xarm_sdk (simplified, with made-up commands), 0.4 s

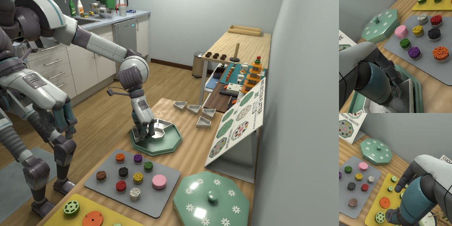R 636 -274 284, 0 0 -100, 100 0 0, 28, tips 21 25 153, 22 91 155, 9 54 93. L 708 48 55, -3 1 -100, -90 43 3, 0, tips 21 -47 152, 33 -65 155, 8 -65 154. Base. Camera 1072 -576 647, -31 78 -55, 92 39 5
right.set_servo_cartesian([636.4, -273.9, 283.6, -180.0, 0.0, 90.0])
right.set_gripper_position(197)
right.move_thumb(21.3, 24.7, 153.0)
right.move_index(21.8, 91.1, 154.5)
right.move_middle(8.5, 54.2, 93.1)
left.set_servo_cartesian([708.0, 47.7, 54.6, 178.5, -0.3, -115.2])
left.set_gripper_position(0)
left.move_thumb(21.2, -47.0, 152.5)
left.move_index(33.3, -64.8, 154.6)
left.move_middle(8.2, -65.2, 153.7)
base.move(0.0, 0.0, 0.0)

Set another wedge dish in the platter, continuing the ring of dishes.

right.set_servo_cartesian([636.2, -273.8, 283.8, -180.0, 0.0, 90.0])
right.move_thumb(21.3, 24.4, 153.1)
right.move_index(21.3, 91.4, 154.5)
right.move_middle(8.5, 54.7, 93.0)
left.set_servo_cartesian([707.8, 48.1, 36.1, 178.5, -0.2, -115.2])
left.move_thumb(24.5, -72.6, 142.0)
left.move_index(30.4, -52.0, 149.3)
left.move_middle(7.9, -54.3, 147.6)
base.move(0.2, 0.0, 0.0)
